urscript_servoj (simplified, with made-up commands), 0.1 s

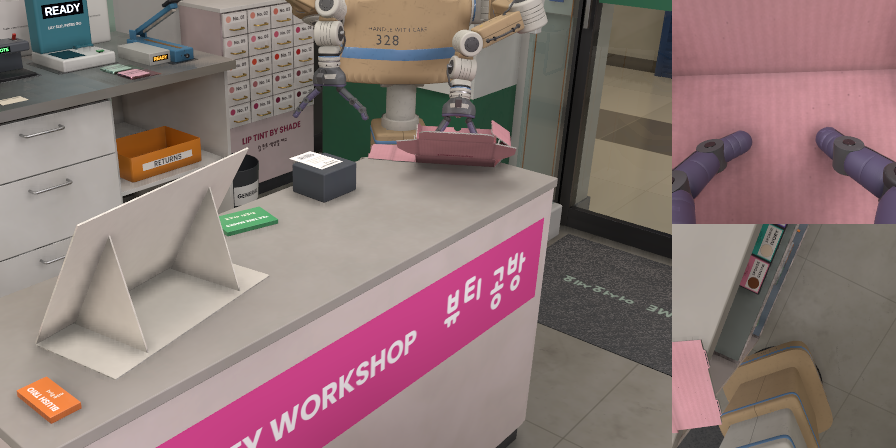R joints 121 29 -123 97 -65 16 -90, 457 -260 102, 14 1 -99, -40 -92 -6, 126, tips 0 -102 126, 0 102 129. L joints 100 10 -113 94 -58 -20 -109, 492 88 19, 46 -11 -88, -21 -98 1, 45, tips 0 31 146, 0 -31 146. Torso joints 483. Base. Camera 2619 -375 775, -91 6 -41, 6 100 0
right: servoj([2.1191, 0.5026, -2.1532, 1.7012, -1.1319, 0.2773, -1.5654])
right: rq_move(0)
right: set_thumb([0.000, -0.102, 0.126])
right: set_index([0.000, 0.102, 0.129])
left: servoj([1.7394, 0.1765, -1.9647, 1.6492, -1.0206, -0.3547, -1.9097])
left: rq_move(164)
left: set_thumb([0.000, 0.031, 0.146])
left: set_index([0.000, -0.031, 0.146])
set_torso([0.483])
set_base([0.000, 0.000, 0.0000])

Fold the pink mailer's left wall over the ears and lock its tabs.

right: servoj([2.0707, 0.5024, -2.1262, 1.5860, -1.1169, 0.3750, -1.5258])
left: servoj([1.7257, 0.1573, -1.9671, 1.6191, -1.0151, -0.3496, -1.9138])
set_base([0.000, 0.000, -0.0001])
